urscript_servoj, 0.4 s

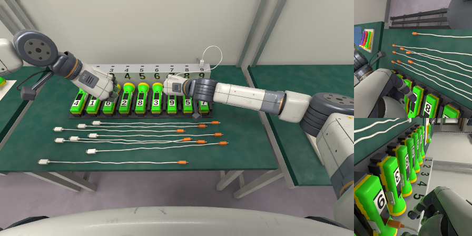R joints 67 29 -89 94 25 -27 -12, 639 20 103, 79 4 -61, -2 100 5, 13, tips 15 28 125, 15 68 125, 7 44 72, -10 41 63, -22 39 58. L joints 103 67 -106 115 108 -57 -85, 495 233 204, 51 3 -86, 41 87 28, 13, tips 15 -27 124, 15 -67 126, 6 -43 74, -10 -40 67, -21 -39 59. Torso joints 705. Base. Head 0 55. Camera 122 1 606, 57 0 -82, 0 -100 0
servoj([1.1657, 0.5124, -1.5555, 1.6415, 0.4320, -0.4672, -0.2134]) # right
rq_move(220) # right
set_thumb([0.015, 0.028, 0.125]) # right
set_index([0.015, 0.068, 0.125]) # right
set_middle([0.007, 0.044, 0.072]) # right
set_ring([-0.010, 0.041, 0.063]) # right
set_little([-0.022, 0.039, 0.058]) # right
servoj([1.8022, 1.1672, -1.8442, 2.0077, 1.8910, -0.9880, -1.4869]) # left
rq_move(220) # left
set_thumb([0.015, -0.027, 0.124]) # left
set_index([0.015, -0.067, 0.126]) # left
set_middle([0.006, -0.043, 0.074]) # left
set_ring([-0.010, -0.040, 0.067]) # left
set_little([-0.021, -0.039, 0.059]) # left
set_torso([0.705])
set_base([0.000, 0.000, 0.0000])
set_head([0.0006, 0.9612])

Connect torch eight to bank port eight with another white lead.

servoj([1.5152, 0.6159, -1.8581, 1.8200, 0.9291, -0.4592, -0.4451]) # right
rq_move(229) # right
set_thumb([0.015, 0.030, 0.124]) # right
set_index([0.015, 0.065, 0.125]) # right
set_middle([0.007, 0.044, 0.073]) # right
set_ring([-0.010, 0.040, 0.065]) # right
set_little([-0.021, 0.039, 0.060]) # right
servoj([1.8387, 1.1337, -1.9040, 1.9585, 1.9566, -1.1735, -1.5931]) # left
rq_move(219) # left
set_index([0.015, -0.067, 0.125]) # left
set_ring([-0.010, -0.041, 0.066]) # left
